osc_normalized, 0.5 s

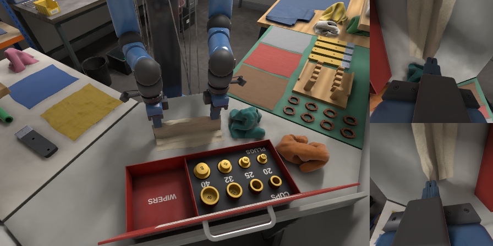R 501 -200 71, 2 0 -100, 99 -14 2, 2. L 535 11 71, 2 0 -100, -99 14 -2, 2. Base. Camera 969 -246 625, -61 19 -77, 33 95 -2

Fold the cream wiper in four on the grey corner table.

[0.247, -0.034, 0.326, -0.020, -0.110, 0.001, 1.00, 0.255, -0.030, 0.327, -0.014, -0.113, -0.002, 0.98, 0.000, 0.000, 0.000]
